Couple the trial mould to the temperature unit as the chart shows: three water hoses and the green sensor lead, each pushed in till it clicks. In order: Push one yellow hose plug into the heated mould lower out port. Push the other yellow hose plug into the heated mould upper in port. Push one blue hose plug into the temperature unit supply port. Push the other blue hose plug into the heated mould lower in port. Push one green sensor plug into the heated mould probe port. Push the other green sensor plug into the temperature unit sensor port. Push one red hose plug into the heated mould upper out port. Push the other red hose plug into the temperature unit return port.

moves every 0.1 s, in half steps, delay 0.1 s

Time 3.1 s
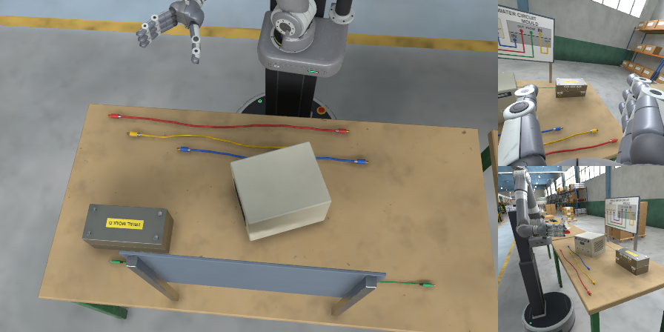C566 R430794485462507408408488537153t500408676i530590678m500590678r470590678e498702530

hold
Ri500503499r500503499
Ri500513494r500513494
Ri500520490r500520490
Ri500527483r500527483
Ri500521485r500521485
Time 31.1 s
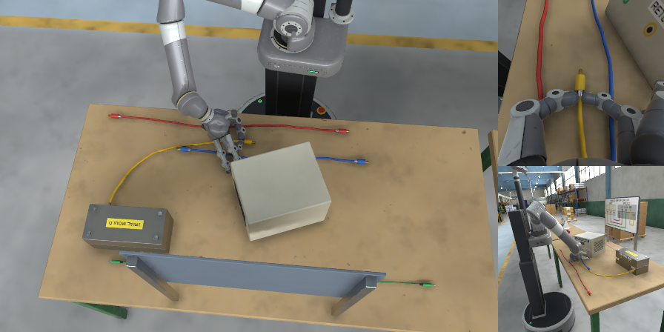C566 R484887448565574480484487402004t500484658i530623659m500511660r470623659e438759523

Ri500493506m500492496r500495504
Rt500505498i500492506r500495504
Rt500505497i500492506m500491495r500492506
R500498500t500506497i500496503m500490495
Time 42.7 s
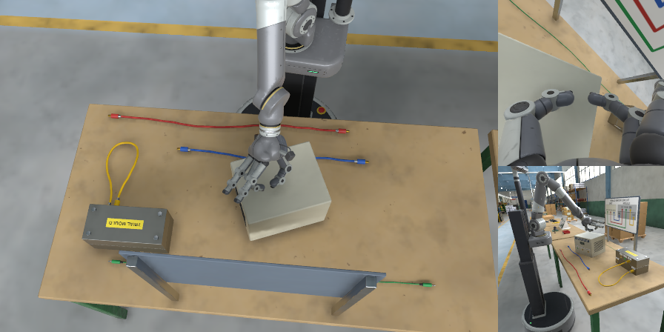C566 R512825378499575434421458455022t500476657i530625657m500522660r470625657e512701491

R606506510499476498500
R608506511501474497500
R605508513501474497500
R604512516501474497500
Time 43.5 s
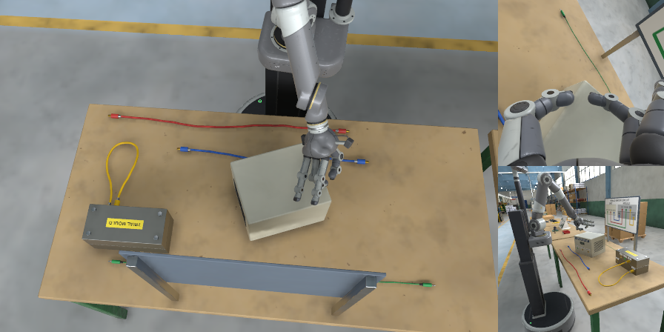C566 R558830385526575439443461428022t500476657i530625657m500522660r470625657e511704483

R582542542507470492500
R570550549508472491500
R560556555508472491500
R551562560510474489500
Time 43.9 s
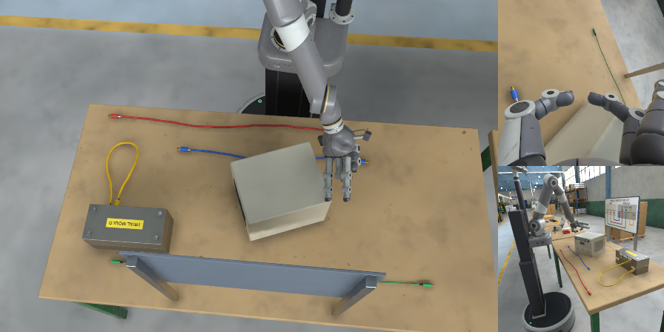C566 R576840395542576450458468415022t500476657i530625657m500522660r470625657e502711471

R541568566512476488500
R530572571512478488500
R522572573513480490500
R515570573511482491500
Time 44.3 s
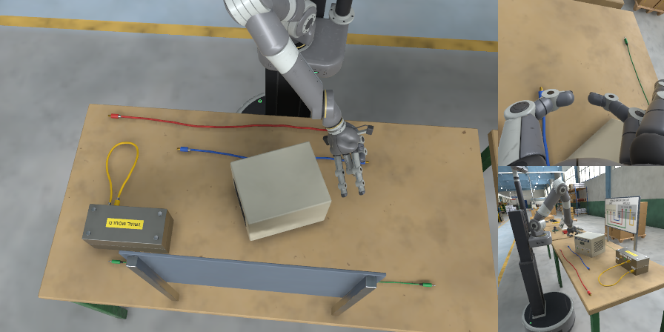C566 R585855410555575465472477407022t500476657i530625657m500522660r470625657e490727456

R509566564509486492500
R504564551509490492500
R502558536506492494500
R500548523503496498500
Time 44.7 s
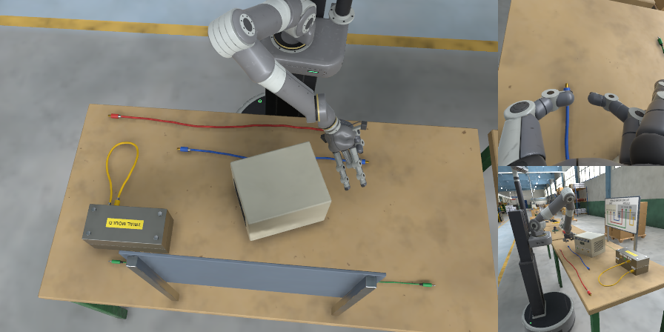C566 R587870423563574476480485403022t500476657i530625657m500522660r470625657e481744447

R500534512
R500522504502500499500
R498514501
hold
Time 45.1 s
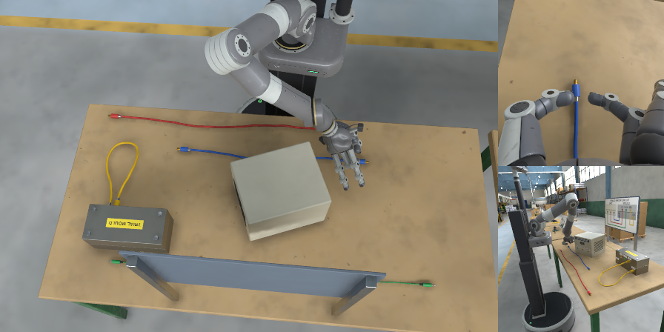C566 R587877426564573478481487403022t500476657i530625657m500522660r470625657e480750443

hold
hold
R500504500
R498512501
